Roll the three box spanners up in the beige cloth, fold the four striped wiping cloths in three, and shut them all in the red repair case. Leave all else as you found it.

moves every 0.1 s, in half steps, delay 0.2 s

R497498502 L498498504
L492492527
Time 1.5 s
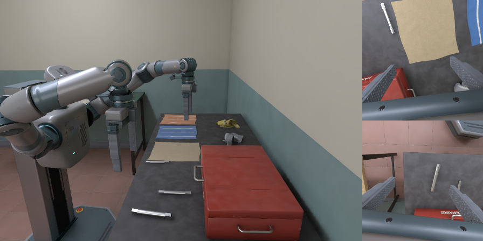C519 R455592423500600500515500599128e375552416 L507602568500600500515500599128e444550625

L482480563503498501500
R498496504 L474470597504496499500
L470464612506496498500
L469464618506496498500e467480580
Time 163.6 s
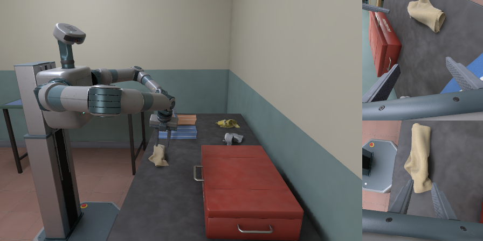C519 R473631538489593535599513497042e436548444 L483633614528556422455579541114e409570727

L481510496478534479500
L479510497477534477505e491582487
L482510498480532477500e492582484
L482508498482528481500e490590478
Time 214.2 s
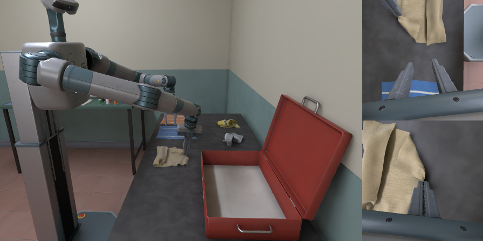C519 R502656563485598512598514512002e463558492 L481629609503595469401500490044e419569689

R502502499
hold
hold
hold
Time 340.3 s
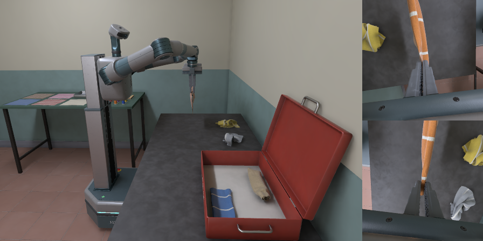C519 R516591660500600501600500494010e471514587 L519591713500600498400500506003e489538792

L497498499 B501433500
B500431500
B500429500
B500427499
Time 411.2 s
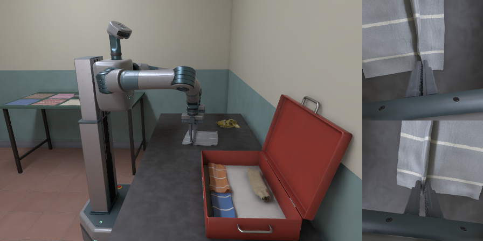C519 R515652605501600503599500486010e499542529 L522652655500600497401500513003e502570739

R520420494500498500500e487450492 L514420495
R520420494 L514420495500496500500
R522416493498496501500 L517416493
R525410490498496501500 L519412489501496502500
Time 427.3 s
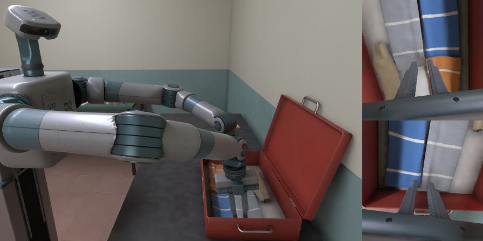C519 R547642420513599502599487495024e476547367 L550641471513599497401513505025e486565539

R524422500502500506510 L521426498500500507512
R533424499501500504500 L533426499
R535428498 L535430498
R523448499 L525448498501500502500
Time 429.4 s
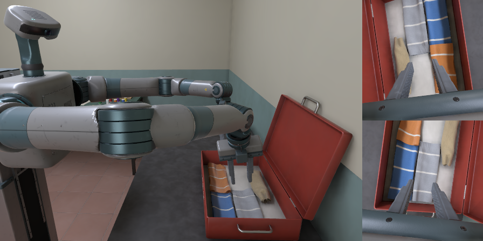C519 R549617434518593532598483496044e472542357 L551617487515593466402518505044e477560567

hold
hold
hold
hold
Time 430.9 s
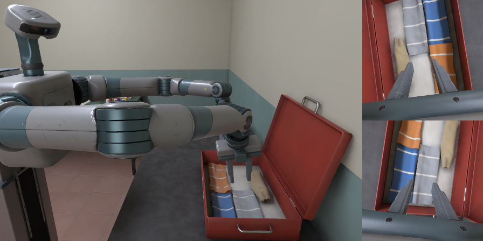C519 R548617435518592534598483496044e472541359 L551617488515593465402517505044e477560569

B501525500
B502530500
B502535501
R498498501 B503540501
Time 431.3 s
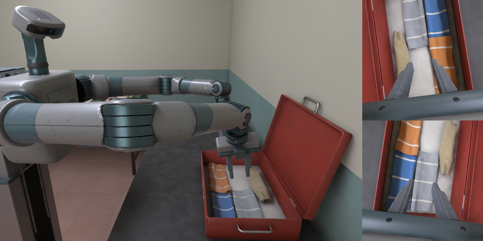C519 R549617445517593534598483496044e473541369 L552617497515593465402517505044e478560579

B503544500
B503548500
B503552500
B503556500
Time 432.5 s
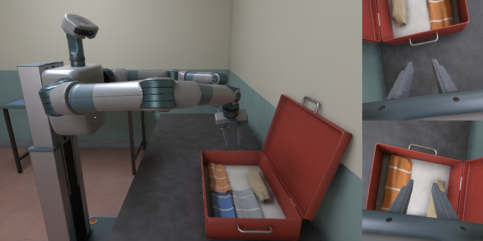C519 R558617516517593534598483496044e482541442 L560617568515593465402517504044e486560652

B505576501
B505576501
B505576500
B505576500
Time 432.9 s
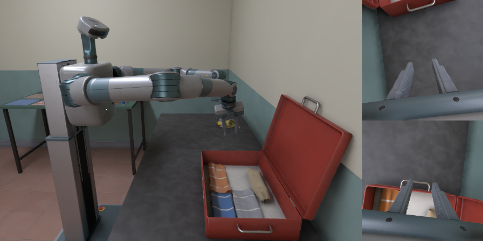C519 R561617548517593534598483496044e486541474 L564617601515593465402517504044e489560685

B504576501
B504575501
B504574500
B505572500
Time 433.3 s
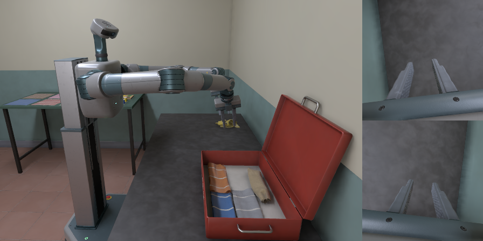C519 R565617581517593534598483496044e489541507 L567617633515593465402517504044e493560717

B504570501
B504567501
B504565500
B504562500
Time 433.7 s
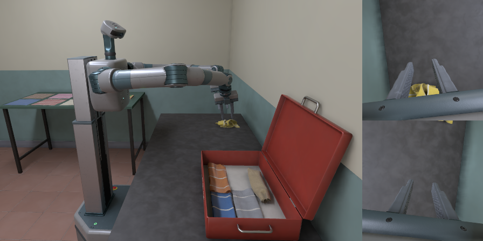C519 R568617612517593534598483497044e493541537 L570617664515593465402517504044e496560747

B504559501
B503555501
B503551500
B503547500
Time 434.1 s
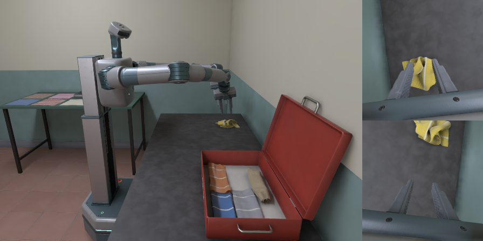C519 R571617638517593534598483497044e496541562 L573617691515593465402517504044e498560772

B503544500
B502539500
B502534500
B502529501
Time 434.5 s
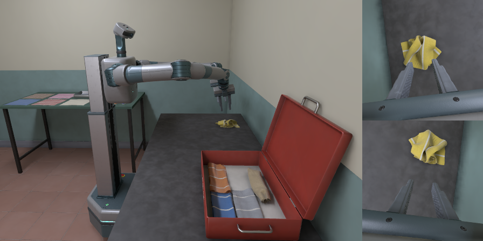C519 R573617657517593534598483497044e497541581 L575617710515593465402517504044e500560791

B502525501
B501520500
B501514500
B500509500
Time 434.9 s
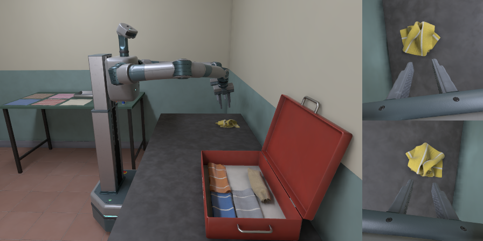C519 R574617670517593534598483497044e499541592 L576617722515593465402517503044e501560802

hold
hold
hold
hold
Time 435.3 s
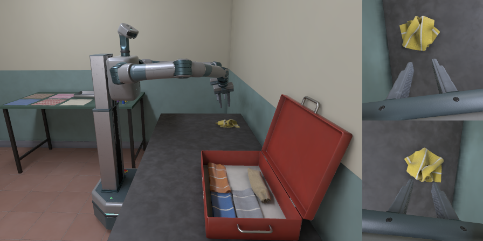C519 R574617673517593534598483497044e499541594 L576617726515592465402517504044e501560804

hold
hold
hold
hold
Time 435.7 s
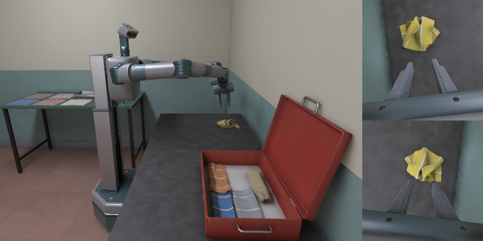C519 R574617673517593534598483497044e499541594 L576617725515593465402517504044e501560804

hold
B506497500
B516493500
B527488499
B536484499
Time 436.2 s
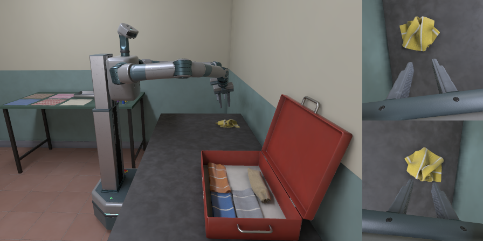C519 R576616672518593534598482497044e502541593 L578616724516592465402518503044e504560803

B541481499
B540481499
B535484499
B527488499
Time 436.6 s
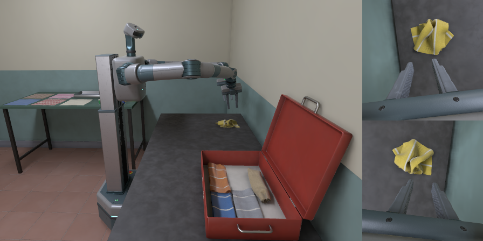C519 R592618664517593534599483496044e517541585 L594618716515593465402517504044e520560794

B516493499
hold
hold
hold
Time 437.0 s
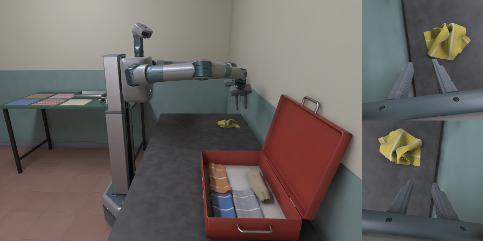C519 R601618658517593534599483496044e524541580 L603618710515593465402517504044e528560791

hold
hold
hold
hold
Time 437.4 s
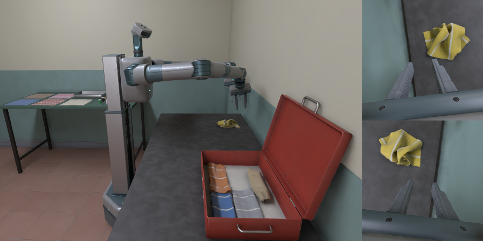C519 R600617658517593534598483496044e524541581 L602617711515593465402517504044e528560791

hold
hold
hold
hold
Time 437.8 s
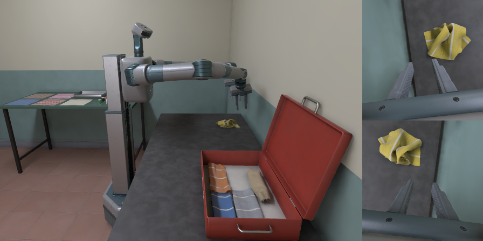C519 R600617658517593534598483496044e524541580 L602617711515593465402517504044e528560791

R497514514495500503497 L488504503502486503500
R497528528492500506500 L478508507502472506500
R497538538487500509497 L471512510504462509500
R499540542487500509497 L469514511504460509500
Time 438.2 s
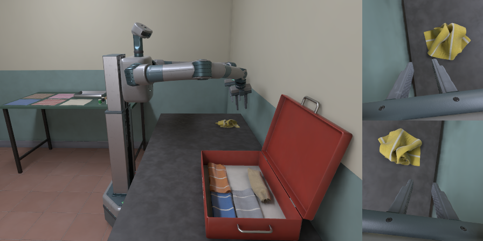C519 R600618659516593533599484496041e526542583 L602618711515593466401516500044e527560792

R499542542487500509500 L468514510504460509500
R498544540487500509500 L468514510504460509500
R498542540487502509500 L468514510504460509500
R498540540484502508496 L468514510505460511500
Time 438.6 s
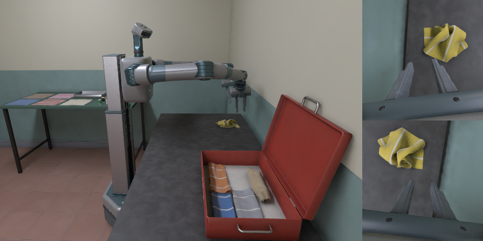C519 R600626666511596525599489498038e530545596 L597620713518594472403511477044e526559794

R498540540484500508500 L468514510505460511500
R497542538487500509500 L468514510505460511500
R497540531488500508500 L468514510504460509500
R497538524489500505500 L468514510504458509500
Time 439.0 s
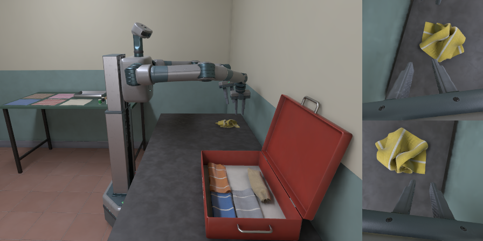C519 R600633673505598517600495498034e533549610 L592623715518596479411506455044e526559795

R498538518489498505500 L467514508504458509500
R498536516491498504500 L466514511505460511500
R498536516491498504500 L466514511505460511500
R498534516491498504500 L466514511505460511500
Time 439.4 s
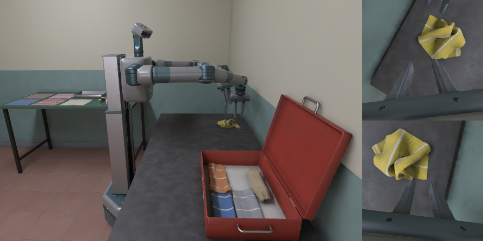C519 R600640678501599510600499499034e534554621 L587626717517597485424503435044e525559796

R498524511 L467514508506460508500
L467514508506460508500
L467514508504460509500
L466512506504462509500
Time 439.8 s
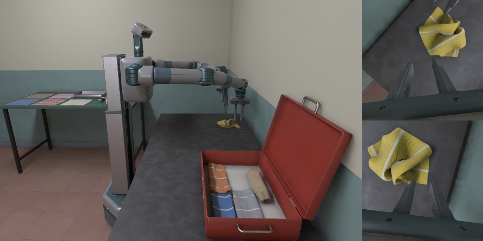C519 R601646681499600506600502500034e534558628 L581629719514599491442501419044e525560796

L475508505503472508500
hold
hold
hold
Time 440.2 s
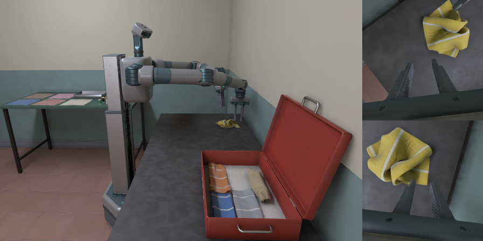C519 R601646681499600505600501500034e534558628 L577631720510599495460500409044e525561796

hold
hold
hold
R497498495 L499496496
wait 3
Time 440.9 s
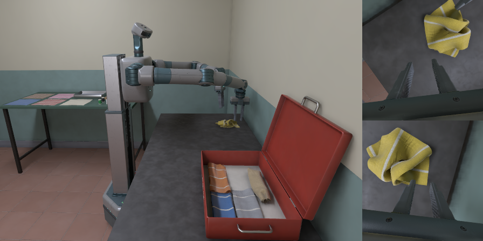C519 R601646681499600505600501500034e534558628 L577631720509599496460500408044e526561795

hold
R499534498500496500500
R500566500500492500500
R498572501
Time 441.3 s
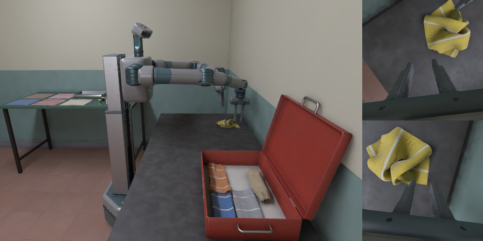C519 R601647680499600505600501500034e534559628 L577631720510599496460500408044e526561795

R498548501
R498524497
R496514498
hold
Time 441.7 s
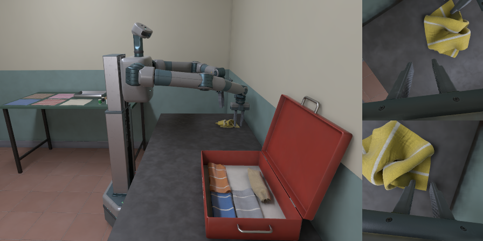C519 R601657681498600505600502503034e533566632 L577631720509599496460500408044e526561795

R496504498500500500496
hold
R493502497500500500495
R492502498
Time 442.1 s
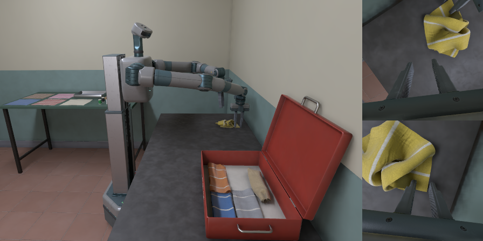C519 R601658681498600505600502503030e533567633 L577631720510599496460500408044e526561795

R491502497500500500495
R489502498
R491502497500500500496
R489502498
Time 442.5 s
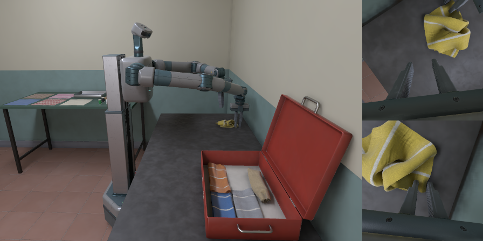C519 R600658680498600505600502503020e533567632 L577631720509599496460500408044e526561795

R492502498502500499496
R490502500
R492502498502500499497
R489502498500500500500
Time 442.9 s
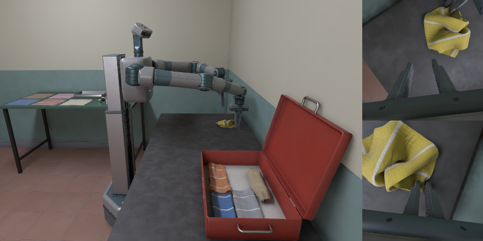C519 R600658681499600505600501503012e533566630 L577631720509599496460500408044e526561795

R491502497500500500497
R491502497
R492502498
R491502497
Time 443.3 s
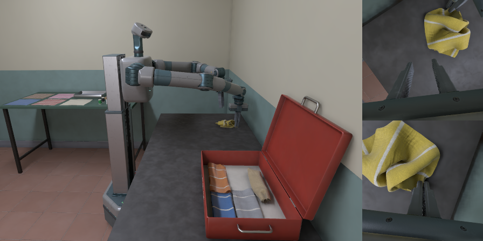C519 R599658680499600505600501503003e533565629 L577631720509599496460500408044e526561795

R489502498
hold
hold
hold
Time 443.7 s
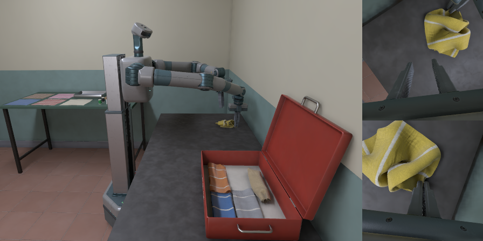C519 R598658681499600505600501503003e533565628 L577631720509599496460500408044e526561795

hold
R496498498510500500500
R498496497521500498500
R499492496529500497500
R501488497532500498500 L498500497
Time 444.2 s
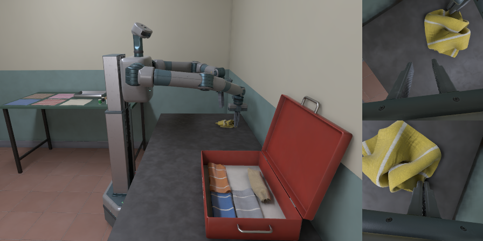C519 R598658681499600509600501503003e533565624 L577631720509599496460500408044e526561795

R501486497534500496500 L499510488501494502500
R500484500534500496500 L501524480502488503500
R499486498531500496500 L501534473503484505500
R499486498529500497500 L500538468503482505500
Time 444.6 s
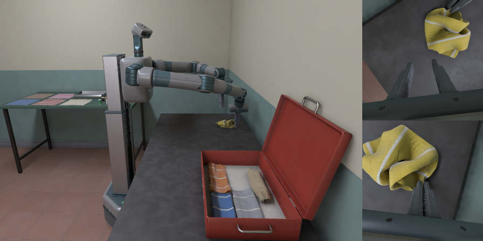C519 R598656680501596528600498503003e533567611 L577633719509600496463500407044e526562793

R499488498522500497500 L500540468502482506500
L501538470501482504500
L501538470501482504500
L501536473502484503500
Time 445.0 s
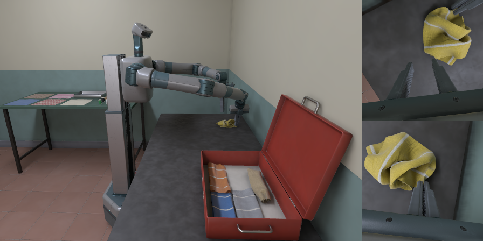C519 R598655680502591541600496503003e531570603 L578640713505600498473500404044e529566787

L498526479502490503500
L499512488501494502500
hold
R497498499
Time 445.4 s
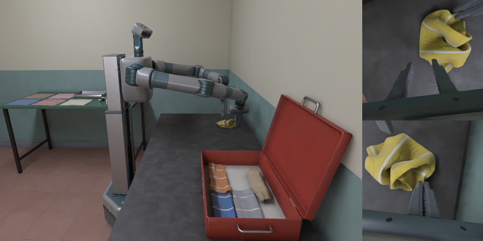C519 R598655680502591541600496503003e531570603 L578645710503600500480500402044e531569782

hold
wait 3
R498498501 L498498501
hold
hold
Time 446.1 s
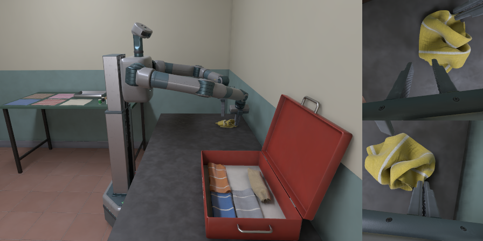C519 R599655680502591541600496503003e531570603 L578645710503600499481500402044e531569782

R497498499
L497498499
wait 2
L495534489498504501500
L494568480497508499500
R497498499 L494572480
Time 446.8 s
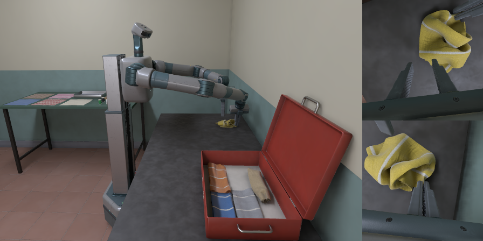C519 R598655681502591541600496503003e531570603 L578647709503600499480500402044e531569782

L498548489
L498524497
L497516499
hold
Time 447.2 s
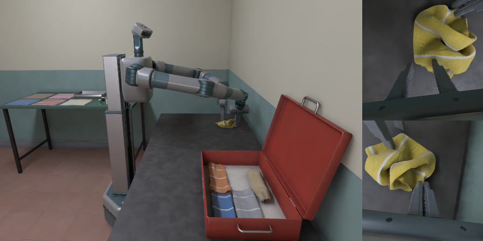C519 R599655681502591541600496503003e531570603 L578656707503600498477499403044e531575780

L499504498500500500494
L498500497
L497498495500500500493
L496498493
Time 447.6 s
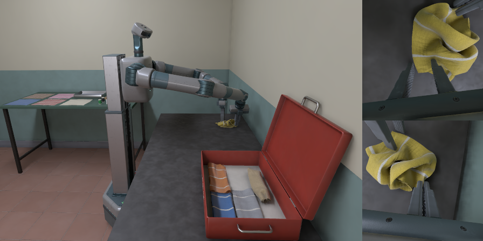C519 R599655681502591541600496503003e531570603 L578657707503600498477499403038e531576780

L496498493500500500493
L497498492
L497498492500500500495
L497498492
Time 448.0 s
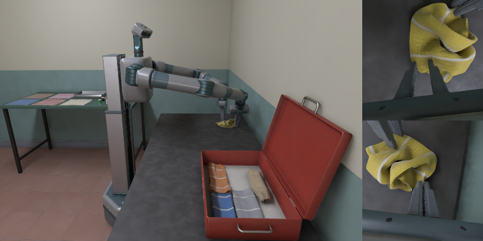C519 R598655681502591541600496503003e531570603 L577657706503600498477499403026e531576779

L496498493500500500494
L496498493
L496498493500500500495
L497498492
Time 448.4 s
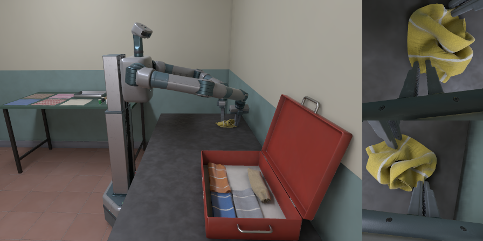C519 R598655681502591541600496503003e531570603 L577657705503600498477499403015e531576778

L497498492500500500497
hold
L496498493500500500495
L496498493
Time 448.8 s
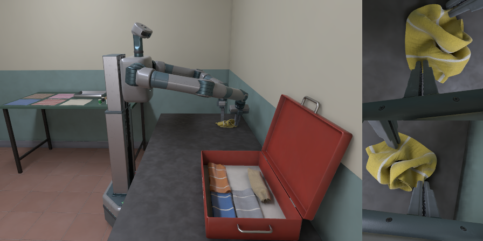C519 R598655681502591541600496503003e531570603 L577657704503600498477499403004e531576777

L496498493
L497498495
hold
hold
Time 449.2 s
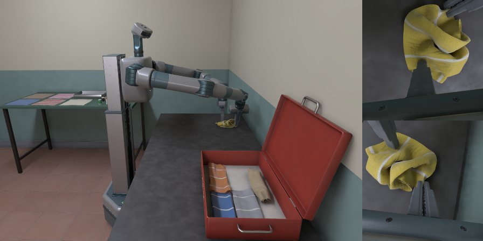C519 R598655681502591541600496503003e531570603 L576657703503600498477499403000e532576776

hold
L498490501502502499500
L499482503502504499500
L503476505502506499500
L503476508502506499500
L505476511502512499500
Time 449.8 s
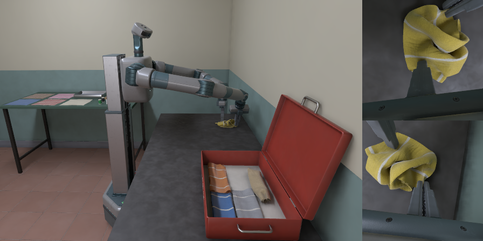C519 R598655681502591541600496503003e531570603 L577656703503600499476499403000e532575777

L507476517501518497500
L507478522499524498500
L509478523499526498500
L509478523499526498500
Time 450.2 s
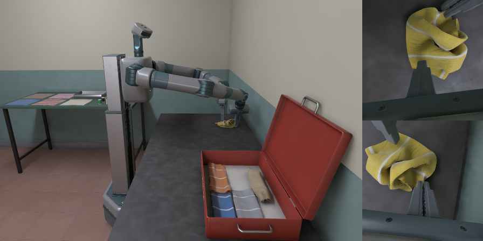C519 R598655681502591541600496503003e531570603 L578652705504600499468500405000e532573779

L507480522499524498500
L506484515
L501490509500508500500
hold
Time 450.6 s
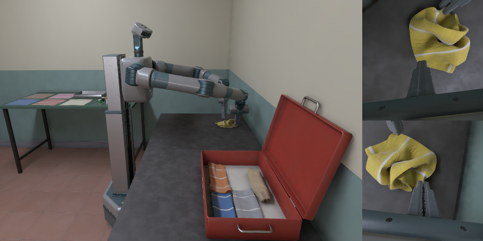C519 R598655681502591541600496503003e531570603 L579649709505600498454500411000e531571782

hold
L499498498
hold
L499498498500496500516
L496498498500488500500
